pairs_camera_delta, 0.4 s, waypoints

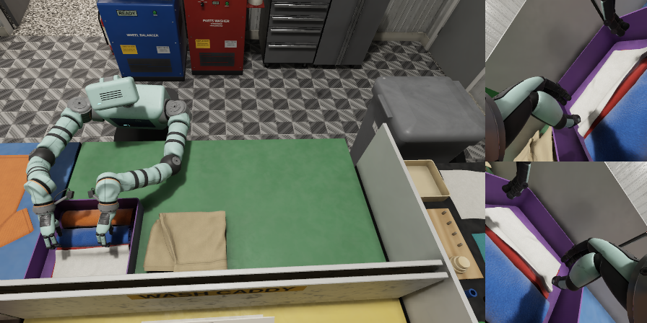R -654 278 1037, -4 72 70, 19 69 -70, 31, tips 12 18 104, 18 61 105, 3 61 105. L -482 274 1051, -4 71 70, 6 -70 71, 31, tips 13 -18 104, 18 -61 105, 3 -61 105. Base. Camera 1953, 5 -58 -81

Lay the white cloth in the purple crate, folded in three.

R: position x=+1 y=-31 z=-22 rotation rx=-0.4 ry=+0.2 rz=-0.1 grip=+6 thumb thumb_x=+0 thumb_y=-3 thumb_z=+0 index index_x=+0 index_y=+3 index_z=+0 middle middle_x=+0 middle_y=+3 middle_z=+0 | L: position x=+1 y=-31 z=-22 rotation rx=-0.9 ry=+0.1 rz=-0.1 grip=+5 thumb thumb_x=+0 thumb_y=+3 thumb_z=+0 index index_x=+0 index_y=-3 index_z=+0 middle middle_x=+0 middle_y=-2 middle_z=+0 | base forward=+0 left=+0 turn_left=+0.0
